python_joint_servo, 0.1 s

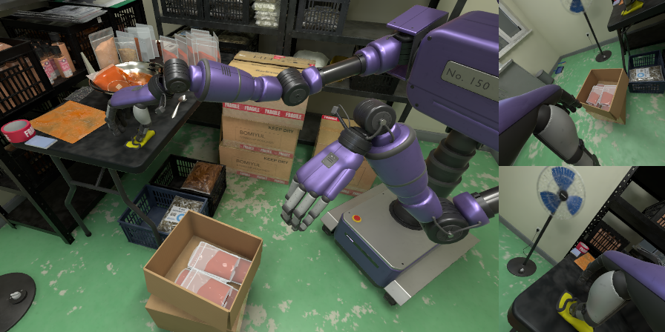R joints 82 15 -8 39 -15 -63 35, 1188 -667 781, 21 -17 -96, 75 -61 27, 54, tips 27 44 218, 38 126 220, 7 122 220, -22 129 214, -49 127 193. L joints 51 -18 -34 100 -11 -116 32, 737 -79 726, -12 0 -99, -99 0 12, 168, tips 26 19 216, 37 -182 218, 7 -183 219, -22 -184 213, -49 -181 180. Torso joints 227. Camera 1219 294 1402, -39 -63 -68, -86 50 3
right.servo_j([1.426, 0.266, -0.140, 0.680, -0.254, -1.096, 0.602])
right.gripper.move(0.054)
right.move_thumb(0.027, 0.044, 0.218)
right.move_index(0.038, 0.126, 0.220)
right.move_middle(0.007, 0.122, 0.220)
right.move_ring(-0.022, 0.129, 0.214)
right.move_little(-0.049, 0.127, 0.193)
left.servo_j([0.882, -0.314, -0.600, 1.749, -0.199, -2.032, 0.559])
left.gripper.move(0.168)
left.move_thumb(0.026, 0.019, 0.216)
left.move_index(0.037, -0.182, 0.218)
left.move_middle(0.007, -0.183, 0.219)
left.move_ring(-0.022, -0.184, 0.213)
left.move_little(-0.049, -0.181, 0.180)
torso.move(0.227)

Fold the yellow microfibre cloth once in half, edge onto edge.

right.servo_j([1.431, 0.265, -0.143, 0.664, -0.259, -1.083, 0.607])
right.gripper.move(0.080)
right.move_thumb(0.026, 0.024, 0.218)
right.move_index(0.037, 0.133, 0.220)
right.move_middle(0.007, 0.133, 0.220)
right.move_ring(-0.022, 0.134, 0.213)
right.move_little(-0.047, 0.136, 0.191)
left.servo_j([0.883, -0.315, -0.599, 1.747, -0.199, -2.032, 0.559])
